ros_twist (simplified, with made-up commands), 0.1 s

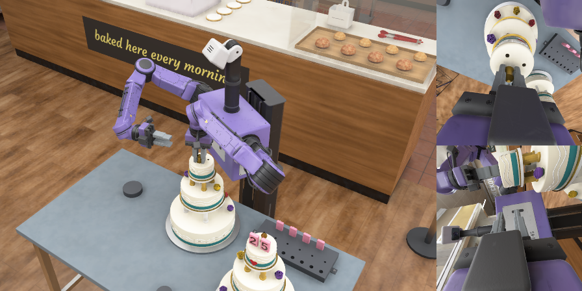R 327 -21 1070, -66 75 0, 0 0 -100, 22. L 273 167 1097, 0 0 -100, -77 64 0, 19. Base. Camera 813 1378 2202, -36 -70 -62, -89 45 1

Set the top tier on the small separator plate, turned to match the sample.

right_twist: {linear: {x: 0.000, y: 0.000, z: 0.000}, angular: {x: 0.00, y: 0.00, z: 0.00}}
right_gripper: {position: 0.022}
left_twist: {linear: {x: 0.000, y: 0.000, z: 0.000}, angular: {x: 0.00, y: 0.00, z: 0.00}}
left_gripper: {position: 0.029}
cmd_vel: {linear: {x: 0.000, y: 0.000}, angular: {z: 0.00}}
